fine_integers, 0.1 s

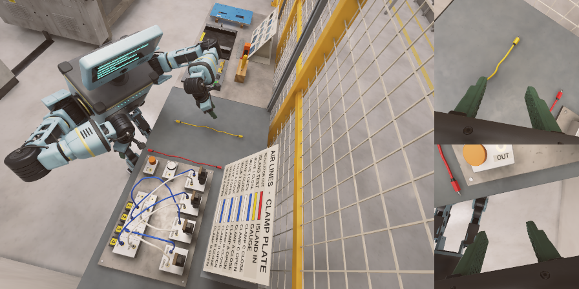R 360 -178 173, -16 -11 -98, 50 -86 2, 57. L 515 254 231, 31 38 -87, 77 -64 0, 57. Base. Camera 920 -322 1062, -27 45 -85, 75 65 11
36001,-17823,17334,29561,7983,-2784,5742,51549,25402,23107,-25705,-12048,-6805,5668,0,0,0

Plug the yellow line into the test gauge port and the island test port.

35960,-17746,17337,29554,7982,-2782,5742,51523,25429,23074,-25705,-12051,-6801,5668,110,103,138
